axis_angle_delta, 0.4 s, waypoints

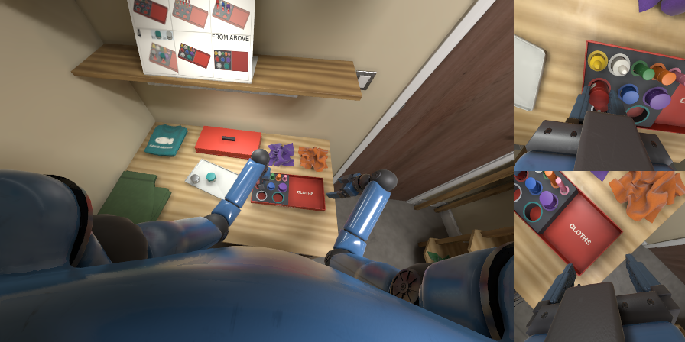R 479 -309 128, 25 35 -91, 82 -57 0, 94. L 495 50 57, 0 0 -100, 0 -100 0, 35. Base. Camera 97 9 856, 50 7 -86, 14 -99 0

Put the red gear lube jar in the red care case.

left position: 0.0 0.0 -1.1; gripper: 3.1
base: 0.0 0.0 0.0
